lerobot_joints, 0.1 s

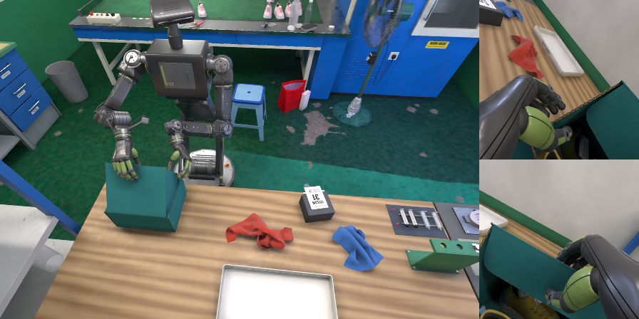R joints 57 24 -44 98 28 -69 48, 624 -62 260, 33 29 -90, 93 8 37, 40, tips 15 21 124, 21 75 126, 4 77 125, -12 75 121, -28 73 109. L joints 28 3 -42 106 -37 -87 135, 577 65 198, 87 -32 -37, -29 -95 11, 28, tips 15 -26 124, 21 -68 126, 4 -69 125, -12 -68 121, -28 -71 109. Torso joints 461. Base. Camera 1172 391 1045, -63 -5 -77, -7 100 0
{"right_j1.pos": 57.1, "right_j2.pos": 23.9, "right_j3.pos": -44.0, "right_j4.pos": 98.3, "right_j5.pos": 27.9, "right_j6.pos": -69.1, "right_j7.pos": 47.6, "right_grip.pos": 41, "right_thumb_x.pos": 15.2, "right_thumb_y.pos": 21.2, "right_thumb_z.pos": 124.4, "right_index_x.pos": 21.4, "right_index_y.pos": 74.8, "right_index_z.pos": 125.6, "right_middle_x.pos": 4.3, "right_middle_y.pos": 76.9, "right_middle_z.pos": 125.3, "right_ring_x.pos": -12.1, "right_ring_y.pos": 74.6, "right_ring_z.pos": 121.1, "right_little_x.pos": -27.7, "right_little_y.pos": 72.9, "right_little_z.pos": 108.9, "left_j1.pos": 28.2, "left_j2.pos": 3.4, "left_j3.pos": -42.3, "left_j4.pos": 105.6, "left_j5.pos": -37.4, "left_j6.pos": -87.3, "left_j7.pos": 135.1, "left_grip.pos": 29, "left_thumb_x.pos": 14.8, "left_thumb_y.pos": -26.0, "left_thumb_z.pos": 124.3, "left_index_x.pos": 20.7, "left_index_y.pos": -68.2, "left_index_z.pos": 125.5, "left_middle_x.pos": 4.4, "left_middle_y.pos": -68.8, "left_middle_z.pos": 125.1, "left_ring_x.pos": -12.4, "left_ring_y.pos": -68.3, "left_ring_z.pos": 121.4, "left_little_x.pos": -27.9, "left_little_y.pos": -71.0, "left_little_z.pos": 109.1, "t1.pos": 461.2, "forward.pos": 0.0, "left.pos": 0.0, "turn_left.pos": 0.0}

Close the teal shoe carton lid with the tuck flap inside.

{"right_j1.pos": 56.2, "right_j2.pos": 24.3, "right_j3.pos": -44.3, "right_j4.pos": 99.2, "right_j5.pos": 26.5, "right_j6.pos": -68.4, "right_j7.pos": 47.8, "right_grip.pos": 24, "right_thumb_x.pos": 14.2, "right_thumb_y.pos": 26.2, "right_thumb_z.pos": 123.3, "right_index_x.pos": 21.4, "right_index_y.pos": 72.8, "right_index_z.pos": 124.6, "right_middle_x.pos": 4.3, "right_middle_y.pos": 75.9, "right_middle_z.pos": 125.3, "right_ring_x.pos": -12.1, "right_ring_y.pos": 74.6, "right_ring_z.pos": 121.1, "right_little_x.pos": -27.6, "right_little_y.pos": 72.7, "right_little_z.pos": 108.9, "left_j1.pos": 26.6, "left_j2.pos": 5.0, "left_j3.pos": -41.8, "left_j4.pos": 111.6, "left_j5.pos": -36.7, "left_j6.pos": -90.1, "left_j7.pos": 131.8, "left_grip.pos": 31, "left_thumb_x.pos": 14.9, "left_thumb_y.pos": -25.2, "left_thumb_z.pos": 124.4, "left_index_x.pos": 20.7, "left_index_y.pos": -68.7, "left_index_z.pos": 125.6, "left_middle_x.pos": 4.5, "left_middle_y.pos": -69.2, "left_middle_z.pos": 125.1, "left_ring_x.pos": -12.4, "left_ring_y.pos": -69.8, "left_ring_z.pos": 121.2, "left_little_x.pos": -27.9, "left_little_y.pos": -71.1, "left_little_z.pos": 109.1, "t1.pos": 461.2, "forward.pos": 0.0, "left.pos": 0.0, "turn_left.pos": 0.0}
